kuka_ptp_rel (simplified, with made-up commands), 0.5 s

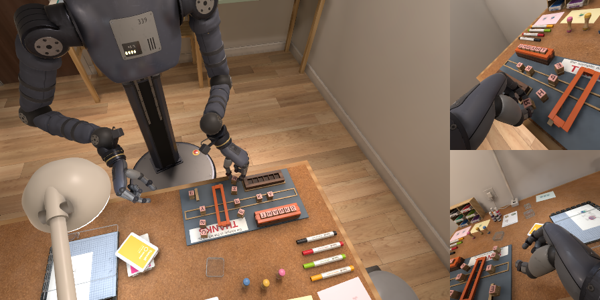R joints -18 31 -25 128 -22 -46 113, 439 -149 124, 54 61 -57, 75 -66 0, 15, tips 15 26 124, 15 67 125, 6 43 74, -10 40 66, -21 39 60. L joints 4 12 -32 110 -21 -85 79, 479 137 45, 17 -17 -97, -74 -67 -1, 4, tips 15 -33 124, 16 -61 125, 6 -44 70, -10 -40 62, -21 -39 56. Torso joints 734. Base. Camera 864 -123 811, -53 30 -79, 49 87 0

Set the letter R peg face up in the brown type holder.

R: PTP_REL {A1 0.03, A2 0.04, A3 0.01, A4 0.04, A5 0.07, A6 -0.04, A7 0.00}
R: GRIP(14.3)
L: PTP_REL {A1 2.89, A2 13.62, A3 1.94, A4 4.98, A5 22.23, A6 10.31, A7 -18.57}
L: GRIP(0.0)
L: SET_middle({middle_x 0.2, middle_y -0.3, middle_z -5.0})
L: SET_ring({ring_x 0.2, ring_y -0.3, ring_z -2.7})
L: SET_little({little_x -0.8, little_y -0.7, little_z -3.9})
